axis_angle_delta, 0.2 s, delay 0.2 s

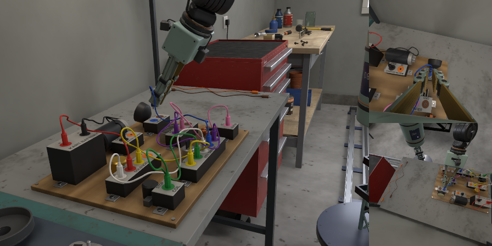R 902 51 122, 41 -36 -83, -58 -81 6, 11. Base. Camera 1008 1030 397, -17 -92 -34, -98 20 -5

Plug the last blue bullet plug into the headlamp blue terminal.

position: 0.0 -0.1 -2.0; rotation: 0.79 -0.42 -0.44 2.9; gripper: 0.0
base: 0.0 0.0 0.0
